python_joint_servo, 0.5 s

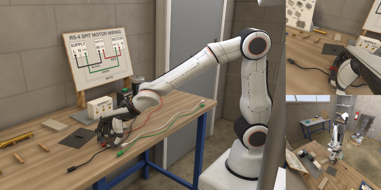R joints -42 2 121 -31 18 67, 499 409 847, -2 42 -91, 100 4 0, 0, tips 25 51 154, 27 79 156, 9 62 92, -14 59 82, -30 58 74. Torso joints 327. Base. Camera -216 930 1407, 64 -68 -36, -73 -68 -1
arm.servo_j([-0.725, 0.036, 2.118, -0.547, 0.305, 1.168])
arm.gripper.move(0.000)
arm.move_thumb(0.025, 0.051, 0.154)
arm.move_index(0.027, 0.079, 0.156)
arm.move_middle(0.009, 0.062, 0.092)
arm.move_ring(-0.014, 0.059, 0.082)
arm.move_little(-0.030, 0.058, 0.074)
torso.move(0.327)
base.move(0.000, 0.000, 0.000)

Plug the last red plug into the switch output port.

arm.servo_j([-0.718, 0.018, 2.110, -0.497, 0.331, 1.098])
arm.move_thumb(0.026, 0.061, 0.150)
arm.move_index(0.028, 0.070, 0.151)
arm.move_middle(0.009, 0.064, 0.089)
arm.move_ring(-0.014, 0.061, 0.079)
arm.move_little(-0.031, 0.060, 0.072)
